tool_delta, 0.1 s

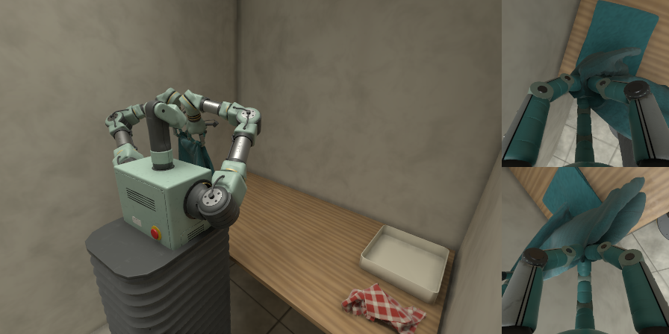R -243 306 1122, 3 89 46, -45 42 -79, 3, tips 0 -11 143, 7 4 142, -9 4 143. L -382 308 1308, 2 89 46, 100 -5 5, 4, tips 0 12 144, 8 -3 144, -7 -7 143. Base. Camera 1531, 1 36 93, 100 -2 0

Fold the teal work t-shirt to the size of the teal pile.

R498501499500500500513t500520487i476486480m525487480 L500498499500500500514t500479487i472513477m524516479 B516530553
